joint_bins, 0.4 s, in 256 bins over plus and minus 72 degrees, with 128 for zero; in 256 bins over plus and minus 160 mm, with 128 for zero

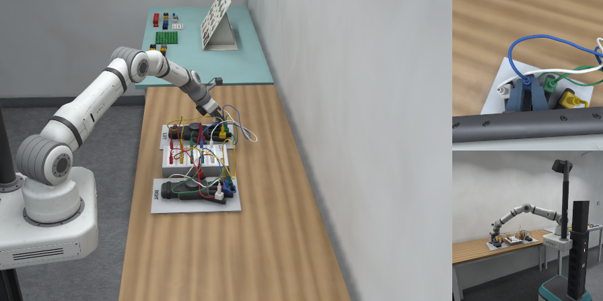R joints -48 65 59 -39 32 64, 654 556 68, 56 13 -82, 23 -97 1, 11. Torso joints 503. Base. Camera 247 -1302 1051, 19 84 -51, 98 -22 1

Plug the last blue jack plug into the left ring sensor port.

126 119 139 125 128 132 64 128 128 128 128
